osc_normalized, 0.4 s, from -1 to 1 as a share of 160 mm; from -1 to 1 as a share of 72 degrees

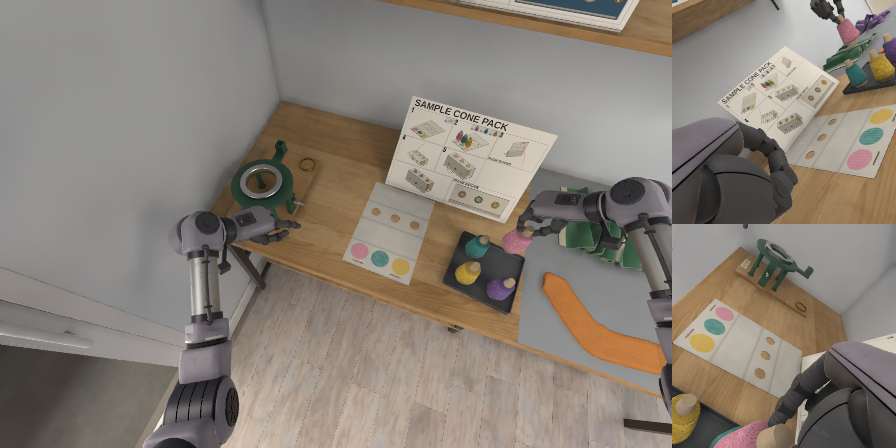R 478 -539 230, 0 -1 -100, 69 72 0, 8, tips 14 29 124, 22 61 125, 5 45 63, -12 42 56, -28 39 51. L 592 81 178, 12 -29 -95, -35 88 -31, 0, tips 33 -78 95, 26 -110 121, 5 -40 64, -11 -38 59, -27 -36 55. Base. Camera 224 -12 892, 47 -8 -88, -18 -98 0

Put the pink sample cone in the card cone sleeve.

[0.159, 0.548, -0.017, 0.005, 0.001, 0.041, 1.00, 0.000, 0.000, 0.000, 0.000, 0.000, 0.000, 0.000, 0.000, 0.000, 0.000, 0.000, 0.000, 0.000, 0.000, 0.000, 0.000, 0.000, 0.000, 0.000, 0.000, 0.000, 1.00, 0.000, 0.000, 0.000, 0.000, 0.000, 0.000, 0.000, 0.000, 0.000, 0.000, 0.000, 0.000, 0.000, 0.000, 0.000, 0.000, 0.000, 0.000]
